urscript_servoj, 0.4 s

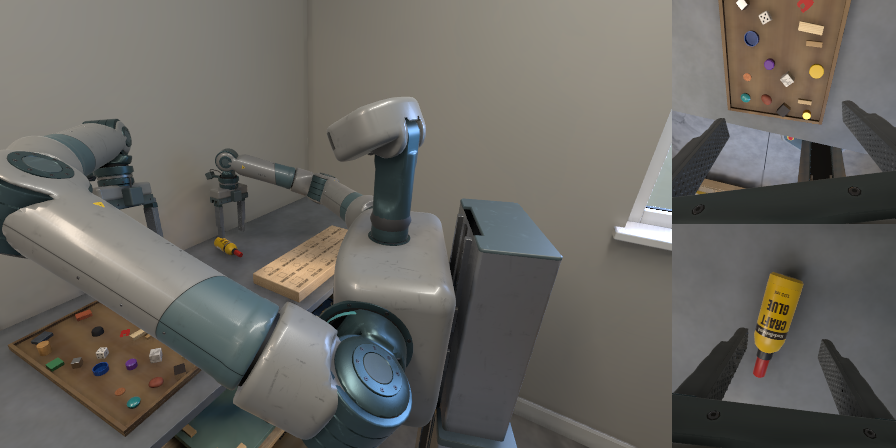R joints 80 60 -63 81 -96 105 41, 635 -517 84, 2 5 -100, -38 -92 -6, 80. L joints 118 3 -102 71 124 -104 63, 582 -16 239, -17 19 -97, -5 -98 -18, 128. Torso joints 621. Base. Camera 43 518 614, 18 -90 -40, -98 -21 2
servoj([1.4018, 1.0500, -1.1009, 1.4055, -1.6713, 1.8345, 0.7130]) # right
rq_move(96) # right
servoj([2.0661, 0.0555, -1.7811, 1.2397, 2.1693, -1.8157, 1.1080]) # left
rq_move(0) # left
set_torso([0.621])
set_base([0.000, 0.000, 0.0000])

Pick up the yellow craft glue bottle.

servoj([1.4167, 0.9900, -1.1003, 1.3002, -1.6594, 1.8642, 0.8176]) # right
servoj([2.0663, 0.0553, -1.7806, 1.2396, 2.1706, -1.8162, 1.1086]) # left
